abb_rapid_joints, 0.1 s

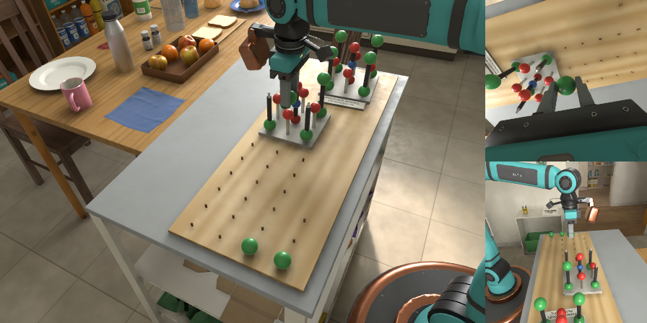R joints 19 -6 104 0 82 -19, 566 -170 195, 0 1 -100, 1 100 1, 34. Camera 288 502 689, 39 -61 -69, -88 -47 -7
MoveAbsJ [18.8,-6.1,104.5,0.4,81.6,-18.5], vmax, fine, tool0;
g_MoveTo 34.3;

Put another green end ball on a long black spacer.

MoveAbsJ [23.6,-1.0,99.2,0.0,81.6,-23.4], vmax, fine, tool0;
g_MoveTo 24.5;
